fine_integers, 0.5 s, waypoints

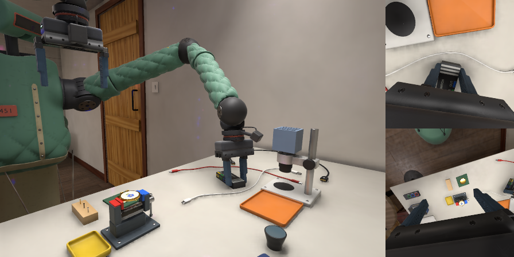R 637 79 1116, 0 0 -100, 0 100 0, 110. L 824 449 839, 17 -6 -98, -33 -94 0, 43. Camera 1168 -53 1090, -72 67 -16, 68 73 1
63668,7892,111628,-11,-31396,28,11000,82447,44869,83877,30595,-5175,2692,4320

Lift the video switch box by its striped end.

63726,7944,111587,0,-31388,37,11000,82351,44740,85234,30482,-5573,2727,3325
